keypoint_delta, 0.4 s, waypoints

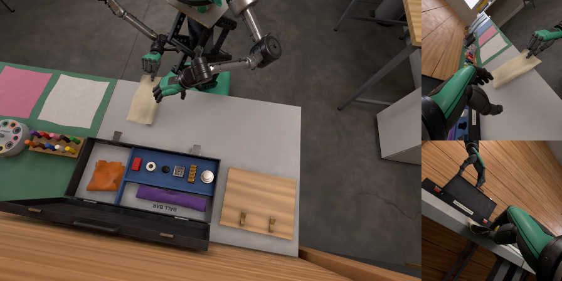R -268 867 638, -15 49 -86, -8 -87 -49, 0, tips 17 40 125, 18 53 126, 6 45 63, -10 41 57, -22 41 52. L -142 727 458, -10 100 1, 99 10 -10, 69, tips 15 -5 125, 21 -89 126, 4 -89 125, -13 -90 122, -28 -92 108. Base. Camera 1687, 1 94 35, 100 -1 0

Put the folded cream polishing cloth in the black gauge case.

R496446481503532528502536522t500516494i501485494m500500500r500502498l501499501 L499500500505501500496500501t500500500i500500500m500500500r500500500l500500501 B500500500
